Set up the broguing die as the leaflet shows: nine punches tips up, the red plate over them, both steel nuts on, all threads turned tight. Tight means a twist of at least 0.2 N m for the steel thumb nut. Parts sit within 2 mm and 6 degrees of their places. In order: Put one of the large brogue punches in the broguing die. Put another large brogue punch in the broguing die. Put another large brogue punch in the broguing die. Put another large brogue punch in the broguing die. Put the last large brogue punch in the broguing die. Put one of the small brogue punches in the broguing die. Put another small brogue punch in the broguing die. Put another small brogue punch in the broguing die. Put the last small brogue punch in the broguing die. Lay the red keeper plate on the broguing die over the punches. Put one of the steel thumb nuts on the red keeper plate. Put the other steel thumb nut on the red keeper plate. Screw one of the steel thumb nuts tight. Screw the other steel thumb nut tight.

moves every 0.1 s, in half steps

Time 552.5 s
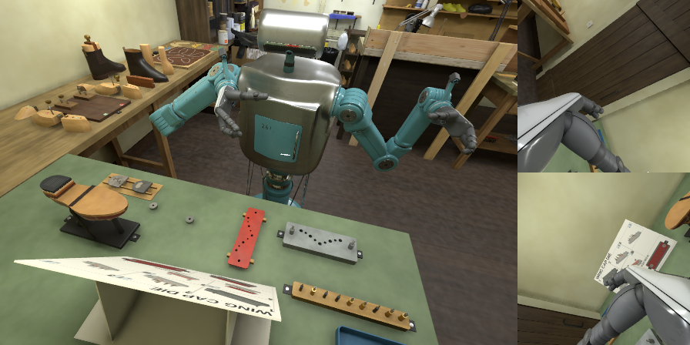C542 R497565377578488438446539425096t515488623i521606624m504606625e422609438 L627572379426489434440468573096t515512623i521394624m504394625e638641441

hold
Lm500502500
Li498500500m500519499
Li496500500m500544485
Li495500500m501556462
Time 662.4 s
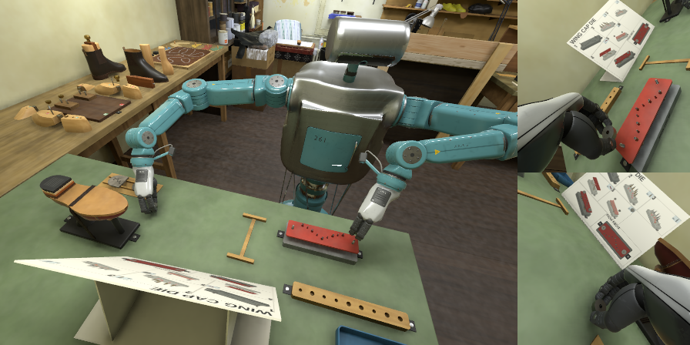C542 R419653376500600500509500400019t515530624i524563625m506564625e445594463 L573628342500600500557500582017t514469624i524435625m506438625e660564365

Rt503528488i498489495m500490494 Lt502494499i499504499
Rt502522491i499491496m500491496 Lt502495499m501502499
Rt501520493i499488497m500488496 Li499504499
Lm500501500
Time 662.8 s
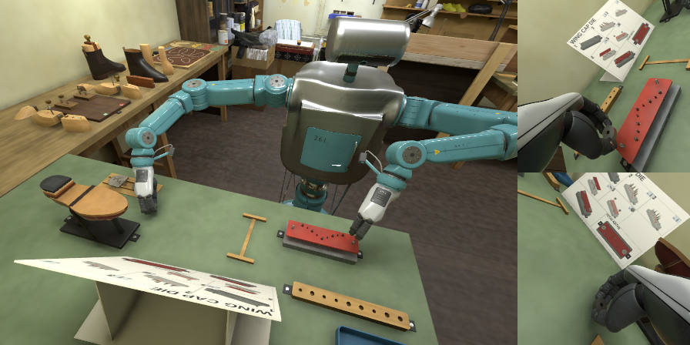C542 R419653376500600500509500400016t516533623i524563625m507565625e445594463 L573628342500600500557500582018t515470624i524435626m507438625e660564365

Li499503499
Rt501518494i498490497m499489496 Lt501495499
Rt501516495i498493497m499492497 Lt501496499
R500492500t501512496i498495498m499494498
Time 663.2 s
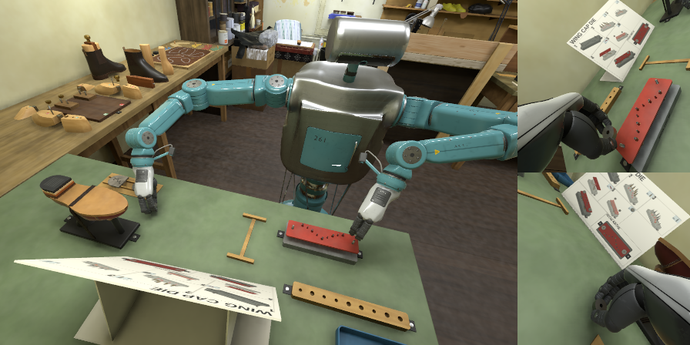C542 R419653376500600500509500400017t515532624i524562625m506565625e445594463 L573628342500600500557500582018t515470624i523435626m506437625e660564365

R500478500t501511497i499496499
R500454500
R500430500t501513496i499494498 Lt501495498
R508414499
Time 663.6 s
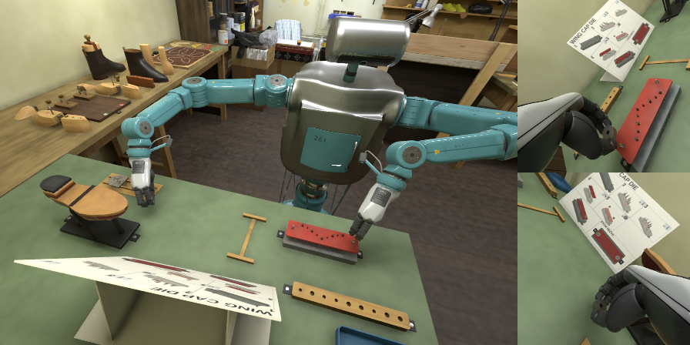C542 R419642376500600500509500400017t515532624i524563625m506565625e445592464 L573628342500600500557500582018t515470624i523435626m506438625e660564365

R525410495i499493498m500493498
R551428490 Lt501493499i500504499m500502499
R582458483t501514496m500492497 Lt501491498i499506498m500503498
R601484479 Lt501490497m500504498
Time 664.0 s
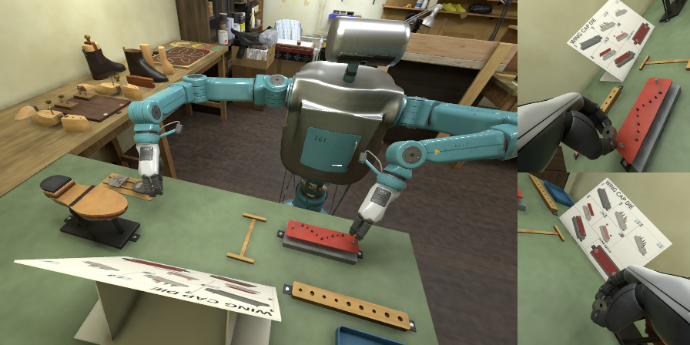C542 R432629373500600500509500400017t515532624i524563625m506565625e445589466 L573628342500600500557500582018t515469624i524435625m506438625e660564365

R607498476 Lt501490498
R607502478t501512496m500493497 Lm500503499
R609502478
R609502478t501512497i499494499m500494498e501502474
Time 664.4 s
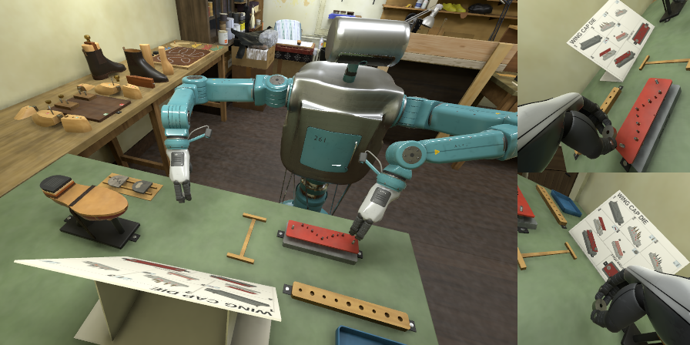C542 R455630369499600500509500400017t515531624i524562625m506564625e445589465 L573628342500600500557500582017t515469624i523435625m506438625e659564365

R609504476e502502462
R607502478e503504454 Lt501493498i500505499m500502499
R607504478t501511497i499495498e504506448 Lt501494498
R607502476t501509497i499496498m500495498
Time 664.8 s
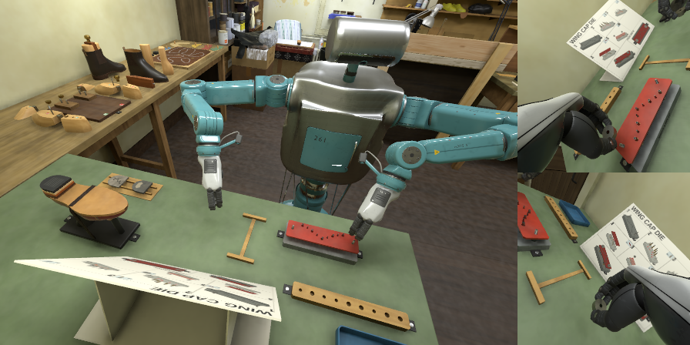C542 R478630364500600500509500400017t515531624i524562625m506565625e445590456 L573628342500600500557500582018t515469624i524435625m506438625e659564365

R607500478t501508498 Li499504499m500502500
R607502478t501507498i499497499m500496499
R607502478t501510497i499496499m500495498 Lt501492498i499505499
R609504478t501512497i499495499m500494498 Lm500503499
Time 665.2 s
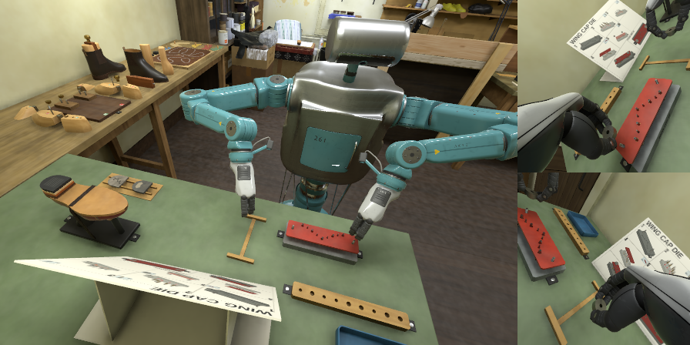C542 R500631359500600500509500400018t516531624i524563625m506565625e449593440 L573628342500600500557500582018t515469624i524435625m506438625e659564365

R609502478
R607502478e546504413
R607502478t500510497 Lt501493498m500502499
R597504479 L504510498i499504499
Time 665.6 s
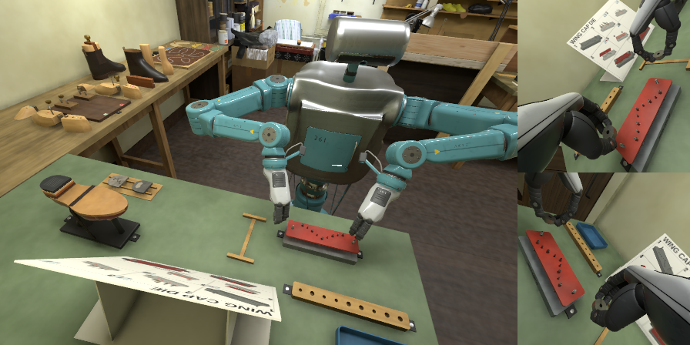C542 R523631354500600500509500400017t516531624i524563625m507565625e459594421 L573628342500600500557500582018t515469624i524435626m506438625e659564365

R582508483t500508497m500495498 L511526495t502494499
R556516488t500508498i499496499 L511538495500502500500
R527528495 L506540499
R506526499t501510498 L502530500
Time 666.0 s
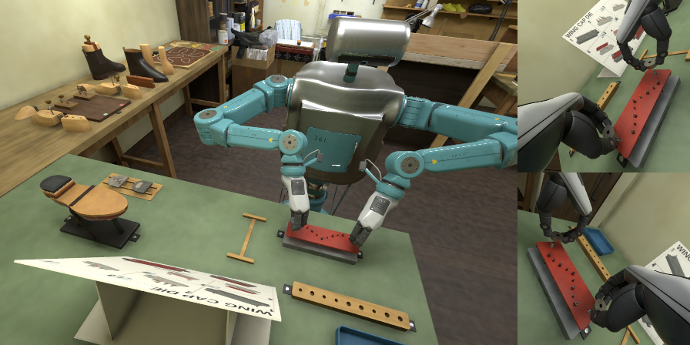C542 R533636352500600500509500400018t516531624i524563625m507564625e467597412 L575635341500600500558500582018t516469624i524435626m506438625e661568364

R500514500t501511497 L500516500t501494498
hold
Rt500509498 Lm500501499
Rt500508498 Lt500494499
